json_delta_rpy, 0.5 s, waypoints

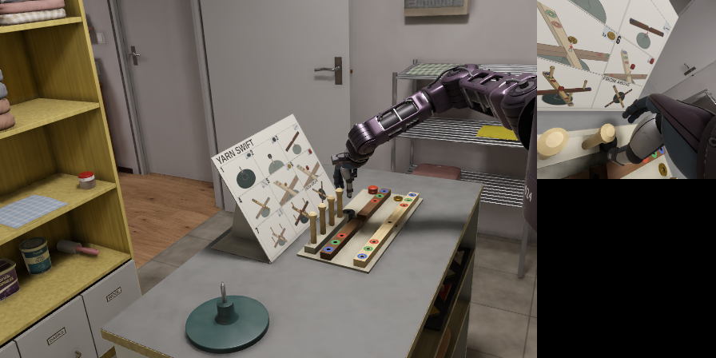R 386 -562 96, 0 0 -100, 34 -94 0, 50, tips 13 8 105, 20 71 105, 5 71 105, -8 34 56, -18 33 50. Base. Camera 464 732 666, 9 -92 -38, -99 -7 -7

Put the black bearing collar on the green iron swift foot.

{"arm": {"position": {"x": -10.2, "y": -15.2, "z": -61.8}, "rotation": {"roll": -0.5, "pitch": -0.1, "yaw": -3.4}, "grip": 0.63, "thumb": {"thumb_x": 0.2, "thumb_y": -0.4, "thumb_z": 0.0}, "index": {"index_x": 0.0, "index_y": 0.2, "index_z": 0.0}, "middle": {"middle_x": 0.0, "middle_y": 0.6, "middle_z": 0.0}, "ring": {"ring_x": -0.1, "ring_y": 0.0, "ring_z": -0.4}, "little": {"little_x": -0.6, "little_y": 0.0, "little_z": 0.0}}, "base": {"forward": -0.1, "left": 0.1, "turn_left": 0.0}}
